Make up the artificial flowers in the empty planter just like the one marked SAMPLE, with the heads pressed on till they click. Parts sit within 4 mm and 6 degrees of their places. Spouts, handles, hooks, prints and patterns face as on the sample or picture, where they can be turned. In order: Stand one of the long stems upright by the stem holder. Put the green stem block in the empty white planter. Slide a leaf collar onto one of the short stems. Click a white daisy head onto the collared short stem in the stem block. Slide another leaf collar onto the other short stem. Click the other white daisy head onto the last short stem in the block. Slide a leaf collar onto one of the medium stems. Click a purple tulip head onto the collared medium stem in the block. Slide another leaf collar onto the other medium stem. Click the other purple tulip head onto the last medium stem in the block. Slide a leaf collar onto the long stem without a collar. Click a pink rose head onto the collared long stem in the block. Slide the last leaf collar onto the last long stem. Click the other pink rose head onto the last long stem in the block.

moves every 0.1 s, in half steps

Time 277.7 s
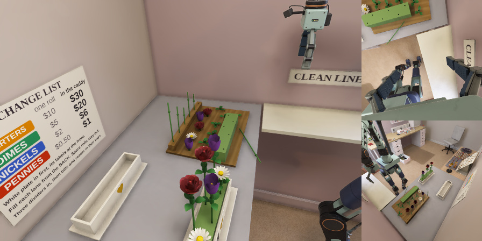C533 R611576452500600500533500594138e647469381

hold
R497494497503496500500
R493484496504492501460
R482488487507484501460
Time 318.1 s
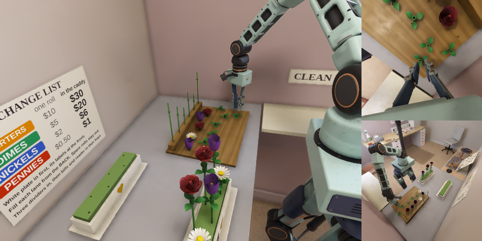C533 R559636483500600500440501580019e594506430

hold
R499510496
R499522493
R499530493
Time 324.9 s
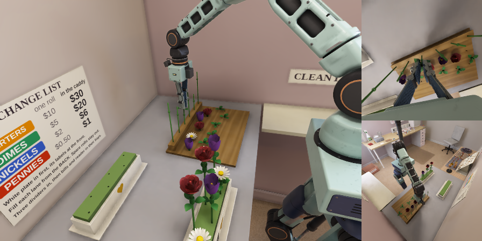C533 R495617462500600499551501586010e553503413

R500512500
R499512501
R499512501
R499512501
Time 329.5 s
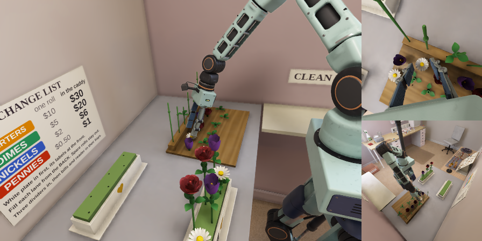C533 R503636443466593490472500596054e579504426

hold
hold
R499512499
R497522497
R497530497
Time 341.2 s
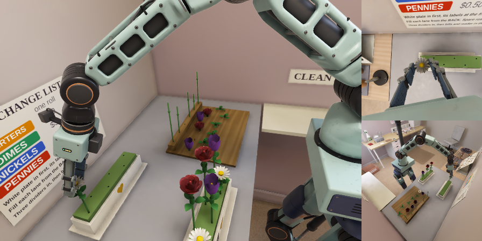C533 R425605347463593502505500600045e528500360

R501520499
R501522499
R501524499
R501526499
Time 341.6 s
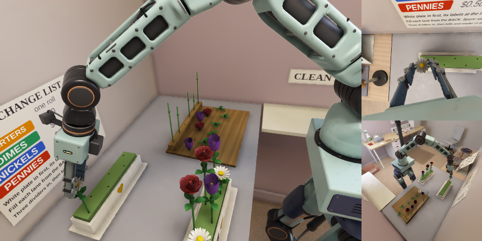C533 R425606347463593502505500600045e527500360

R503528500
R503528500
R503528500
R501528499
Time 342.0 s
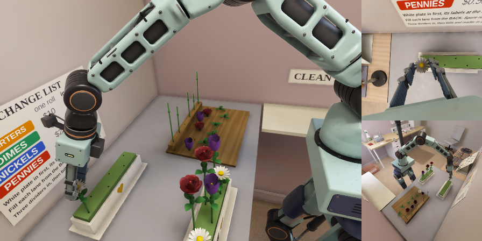C533 R425608347462593502505500600045e527501360

R501528499
R503528500
R504526501
R504526501
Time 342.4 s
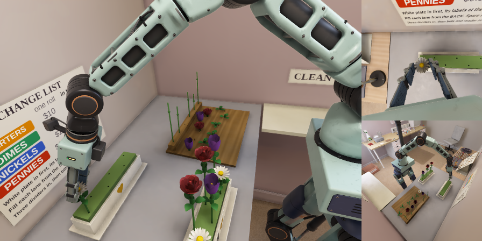C533 R425610347462593502505500600045e526502360

R504528501
R504528501
R504526501
R504526501
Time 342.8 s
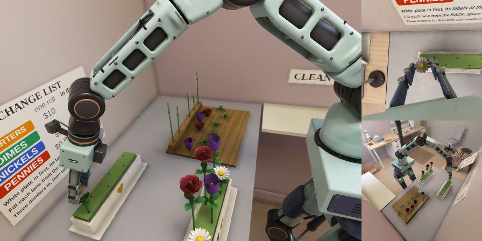C533 R425612347462593502505500600045e526502360

R503526500
hold
hold
hold
R503510503499500496500
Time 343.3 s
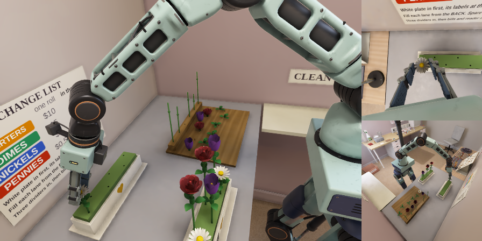C533 R425613347462593502505500600045e525503359

R503504503
R503502503
R501502501500500497510
R501502501501500499508
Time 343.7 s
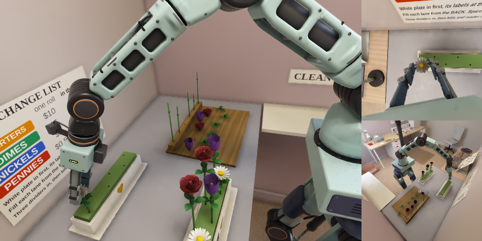C533 R426613347465594501505501600048e525503360

hold
R500498497
hold
hold
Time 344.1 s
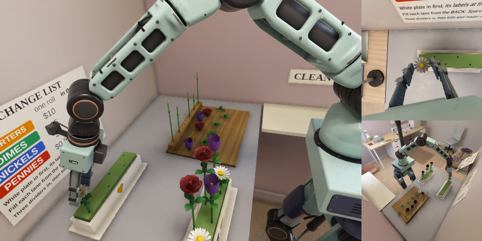C533 R426613347465593502505500600054e525503360

hold
hold
R500484500
R503466503500500500465
R520450514
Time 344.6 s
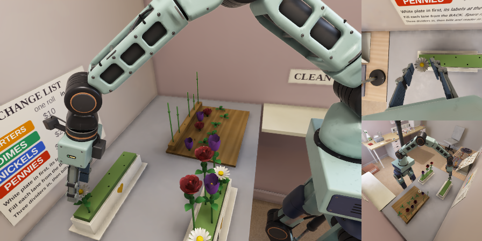C533 R426608348464593502505500600052e527501360

R541446530500502497500
R562454551499504496500
R573470566499504496500
R577484573499504496500
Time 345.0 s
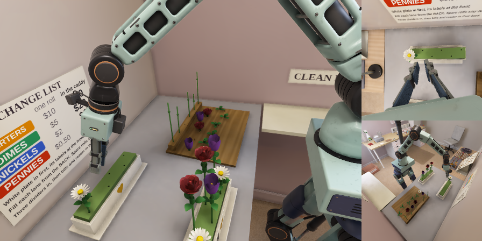C533 R440600359466594502508501600019e538490365

R580492573497506494500
R578496574497506494500
R577498579499506493500
R576500580499506493500e549476539
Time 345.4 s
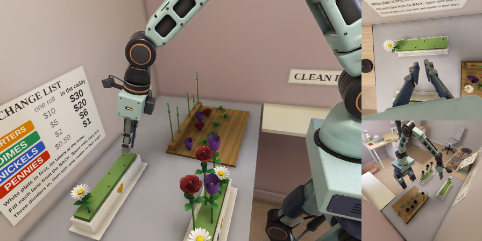C533 R458598375469595502512502599019e550482372

R574504581499506493500
R574506584499506493500
R570506583499506496500
R567508583500506494500
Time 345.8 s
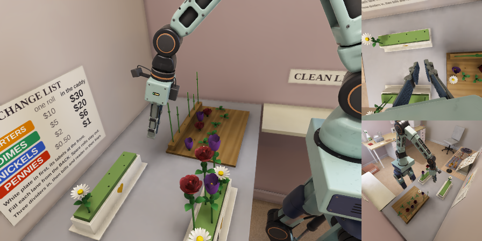C533 R474600393472596502517503599019e560478379

R570510586499506493500
R568512587499508493500
R567512588499508493500
R566514587499506493500
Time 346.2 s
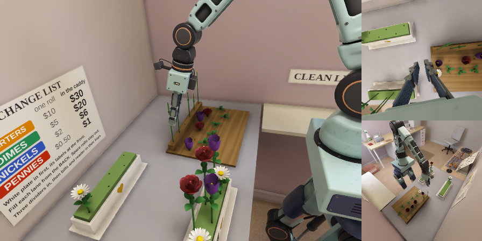C533 R489602411477597502522503597019e567477385

R564514588500506494500
R564516591500508494500
R561516591500508494500
R559518591500508494500
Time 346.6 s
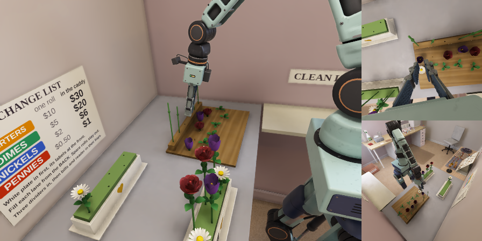C533 R503605431481598502527503596019e572479392

R560520590499506493500
R560520592500506494500
R556520594500508494500
R553522591500508494500
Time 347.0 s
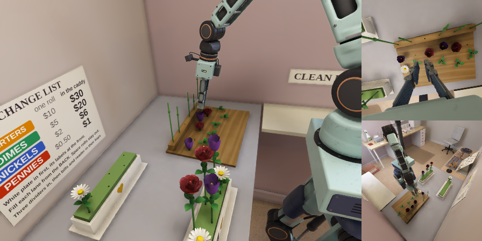C533 R516610450485599502532503595019e575483402

R554524595501506493500
R553526594500506494500e514534551
R550526594501506496500e514538554
R549530595501506496500e509542552
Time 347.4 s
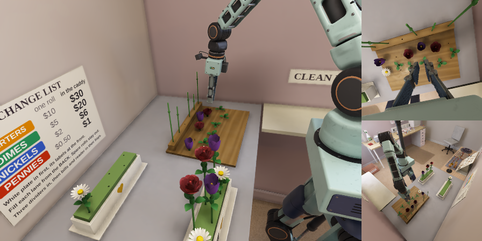C533 R527615471489599502536502593019e577490413

R546532592501506496500e505546551
R543536595501506496500e504554552
R543538595501506496500e504560552
R536542588501504496500
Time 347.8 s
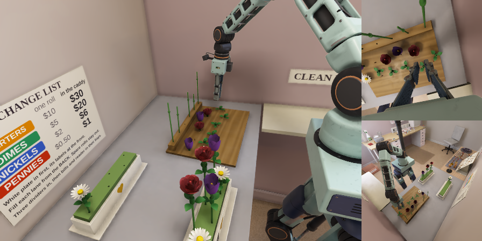C533 R537623491492600502540502591019e579502425

R533546582503504497500
R523550564503504497500
R514546543
R507536521501502499500
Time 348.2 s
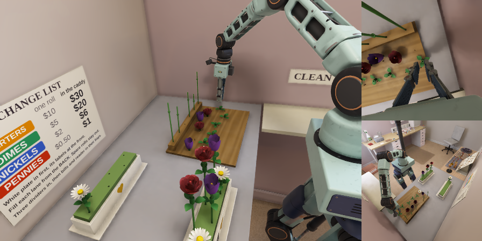C533 R542634503494600502542501591019e578516434

R503526509
hold
hold
R500500500
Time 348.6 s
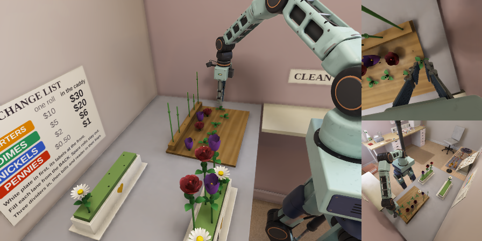C533 R542636503494600503543500590019e578518435

hold
hold
hold
R500510497
R500522497
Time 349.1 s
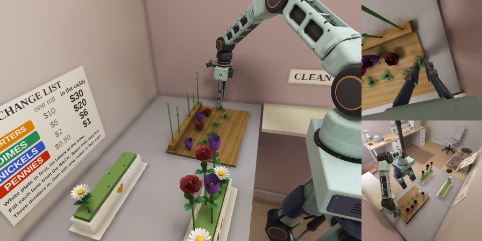C533 R542637503494600503543500590019e578519435

R500532497
R501532499
R501528499
R500518500
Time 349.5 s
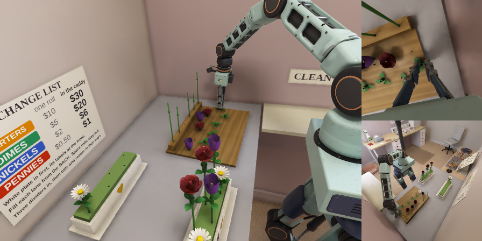C533 R542643503494600503543500590019e577522436

R499510499
hold
R500500500
R500500500500500500481
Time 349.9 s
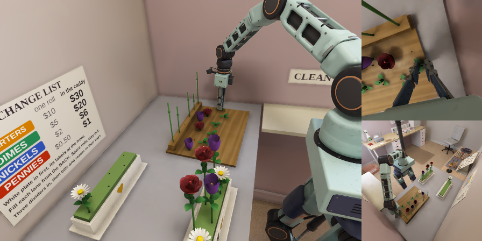C533 R542645503494600503543500590019e577523437

hold
hold
hold
hold
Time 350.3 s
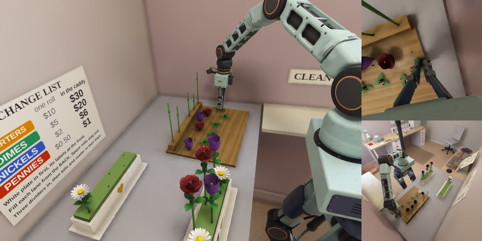C533 R542645503494600503543500590010e577523437

hold
hold
hold
R500484500
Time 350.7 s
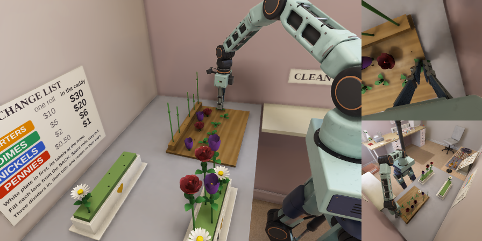C533 R542644503494600503543500590010e577523437

R497466500500502500500
R487446496500512500500
R476434493499522499500
R463430491499530499500
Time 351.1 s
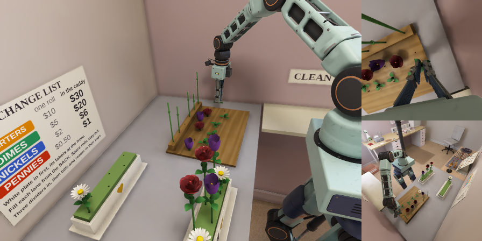C533 R539632502495600503553500585010e576517433

R455436488499534499500
R452446485499534499500
R451450487500534500500
R449454488500534500500
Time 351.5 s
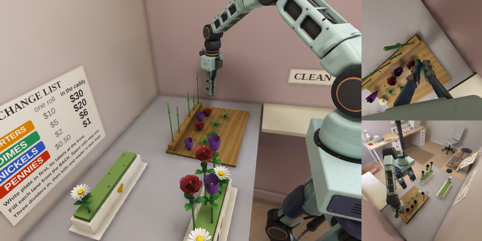C533 R528620499497600504573500568010e568511428

R448456487500532500500
R445460484500534500500
R444460485500534500500
R438462485500532500500
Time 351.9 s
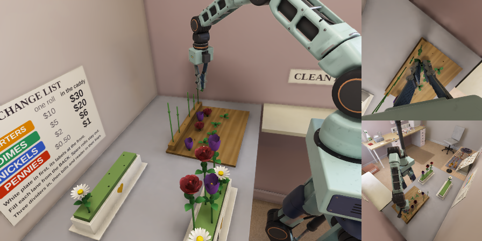C533 R516611496498600505588499547010e561510423

R438468482500530500500
R442484484501524501500
R453498487501516501500
R473510493499510501500
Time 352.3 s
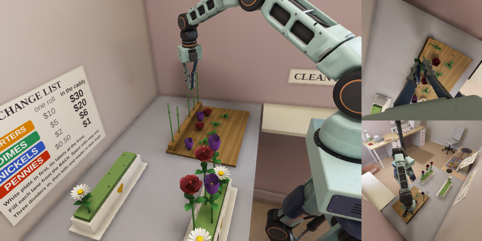C533 R504608494499600506595499532010e553512420

R490516498
R500512500
R501504501
hold
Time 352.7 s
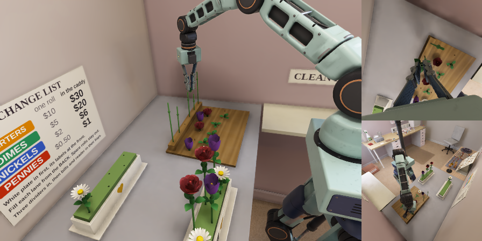C533 R504610494498600505595500531010e553513421

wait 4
R503500500
R506502500
R508504500
R510508502
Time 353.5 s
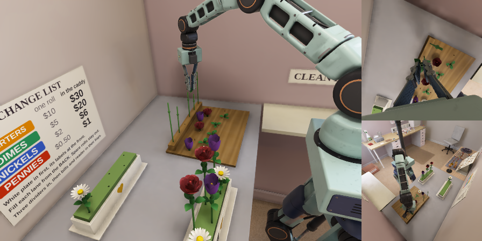C533 R505611494498600505595500532010e553513421

R510508502
R508506500
R507506499
R506508500
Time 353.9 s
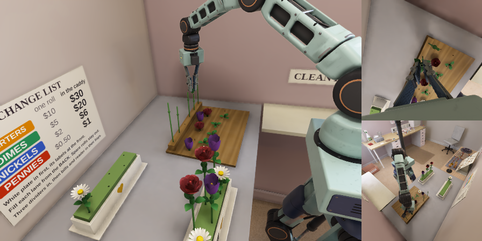C533 R507612494498600505595500532010e554512421

R504508501
R503506500
R501506499
R500508500
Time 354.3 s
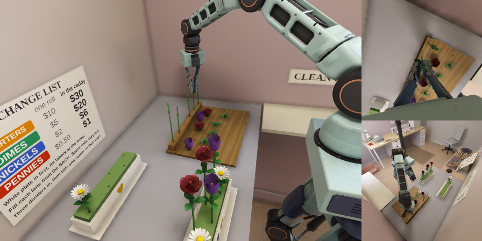C533 R508613494498600505595500532010e554513421

R500510500
R500512500
R500512500
R500512500
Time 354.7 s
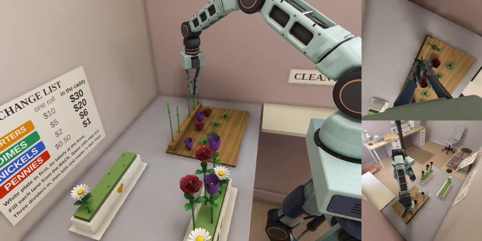C533 R508616494498600505595500532010e554514422

R500512500
R500512500
R499512501
R499512501
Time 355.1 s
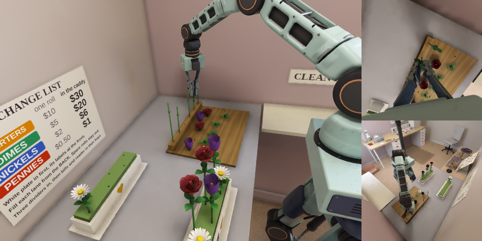C533 R508618494498600505595500532010e553515422

R500514500
R500514500
R501512501
R500512503
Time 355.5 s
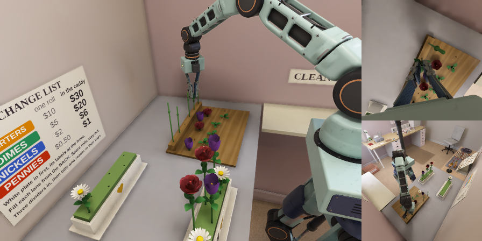C533 R508621494498600505595500532010e553516423

R499512501
R499512501
R500512500
R500512500
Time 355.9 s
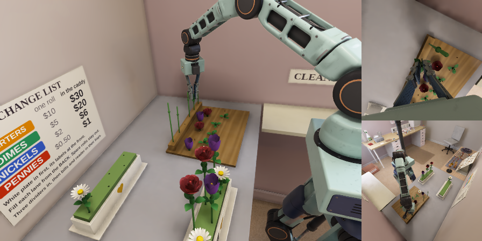C533 R507623494498600505595500532010e553517423

R500512500
R499514501
R499512501
hold
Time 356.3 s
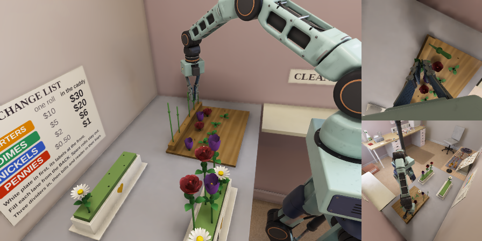C533 R507624494498600506595500532010e552518424

hold
hold
R500506500
R500502500499500499510
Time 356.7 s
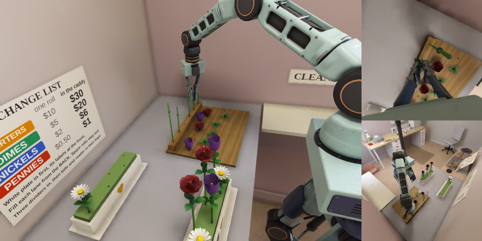C533 R507624494498600506595500532010e552518423

R500500500500500500509
R500498500500500500500
hold
hold
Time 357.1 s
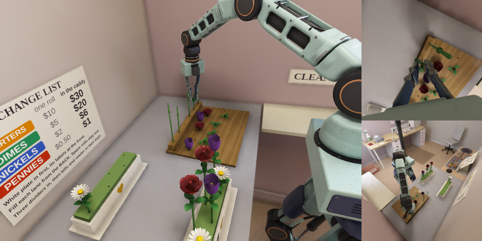C533 R507624494499600505595500532019e552518423

hold
R500482500
R500464500
R500444500500496500500
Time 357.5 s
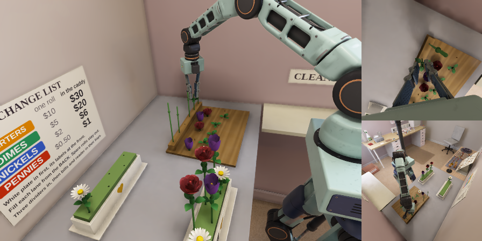C533 R507621494499600505595500532019e553516423

R500434494499490501535
R502426482497480503500
R506424463497470506500
R508440445497464506500e541434474
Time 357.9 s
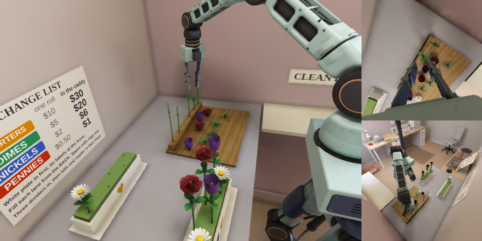C533 R508605490495600504589502545038e557506419

R506464432497462506500
R506486429497464506500
R508498431497464506500
R508506434497464506500
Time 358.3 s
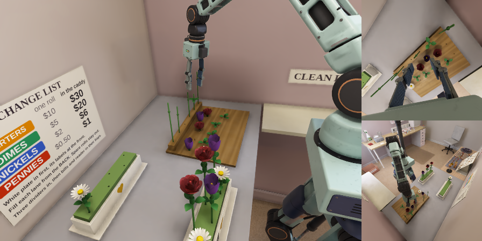C533 R509600475490600501573507568054e565494412

R506512435499464507500
R506516438499464507500
R506518441499464507500
R508520442500464508500
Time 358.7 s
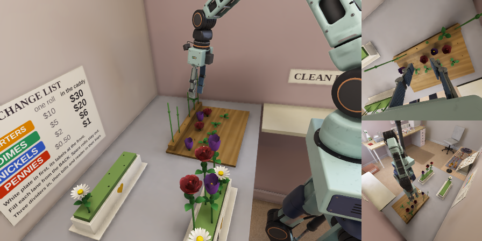C533 R510604461485599497551510585054e571488408

R508522442500464508500
R506524443503464509500
R506528443503464509500
R506528443501464510500
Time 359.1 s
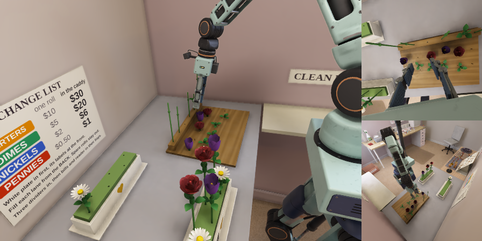C533 R511609449480598494525511596054e576485406

R506530443501464510500
R506532446503466509500
R506538441504464510500
R506540441504464510500
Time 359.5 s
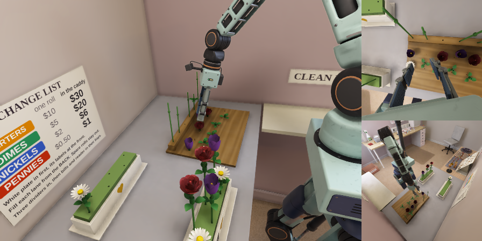C533 R512616436475596491498509600054e580485408

R509544441504464510500
R508550442506466511500
R506554443506468511500
R506554452504472510500
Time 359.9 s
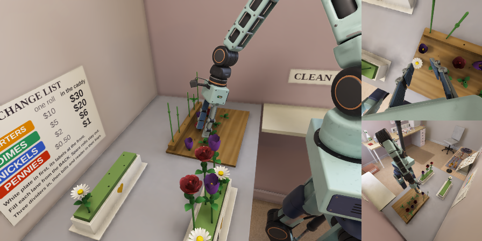C533 R514626423470595488471504596054e583489413

R503552463503478509500
R503540480501486504500
R501528493501494501500
R500514497500498500500
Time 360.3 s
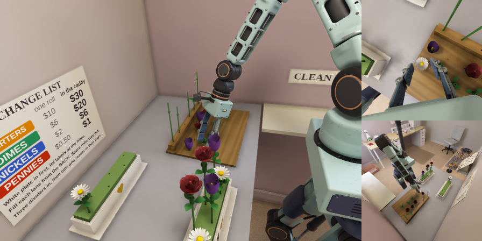C533 R514635418467593485460501592054e582495419

hold
hold
hold
hold
R499512499
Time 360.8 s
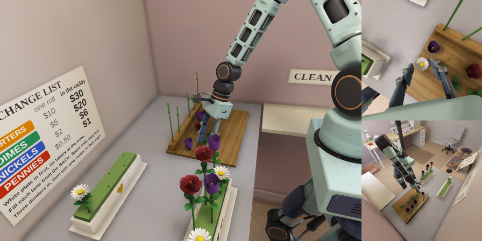C533 R514636418468593485460501592054e581495419

R497522497
R497530497
R497530497
R499524499
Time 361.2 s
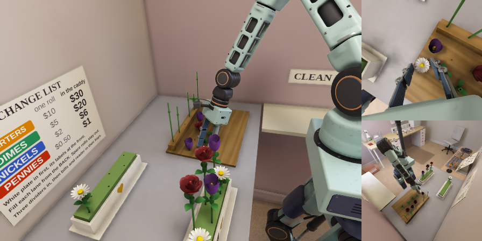C533 R514642417468593485460501592054e578499422

R500518500
R500510500
hold
hold
R500500500500500500469
